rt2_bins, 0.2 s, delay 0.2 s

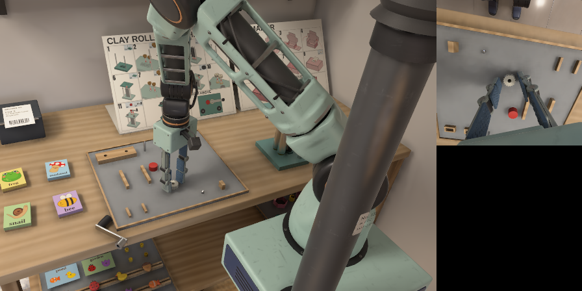R 441 112 30, 0 0 -100, -41 91 0, 40. Base. Camera -280 430 698, 70 -43 -57, -47 -88 9

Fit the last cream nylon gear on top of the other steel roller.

0 128 128 128 128 128 128 255 128 128 128
